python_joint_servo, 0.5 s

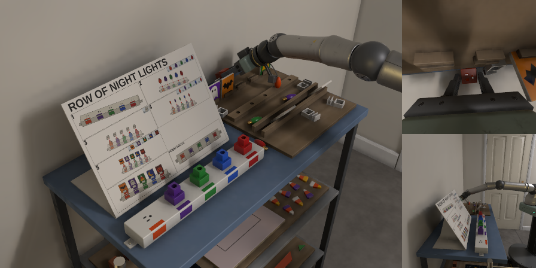R joints 13 78 -45 46 -80 -37 -64, 835 -362 894, 77 -11 -63, 21 97 9, 42. Torso joints 537. Base. Camera 493 1015 1703, 24 -76 -61, -95 -30 0
arm.servo_j([0.224, 1.367, -0.790, 0.797, -1.401, -0.650, -1.124])
arm.gripper.move(0.042)
torso.move(0.537)
base.move(0.000, 0.000, 0.000)

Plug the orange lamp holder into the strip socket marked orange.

arm.servo_j([0.225, 1.371, -0.790, 0.791, -1.401, -0.648, -1.123])
arm.gripper.move(0.027)
